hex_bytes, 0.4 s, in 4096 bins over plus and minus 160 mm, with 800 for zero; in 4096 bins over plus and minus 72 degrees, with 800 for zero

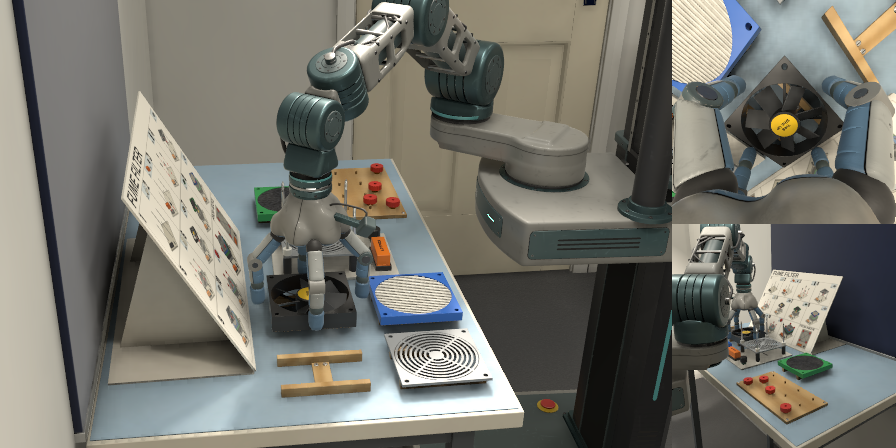R -28 653 1122, 0 100 0, -99 0 -14, 132, tips 0 -76 158, 76 0 158, 0 75 158, -75 0 158. Base. Camera 696, 1 44 90, 100 -1 0

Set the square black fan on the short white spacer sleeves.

7FF7FF8288008008003618008438027C88008038007BB801838800801800800800
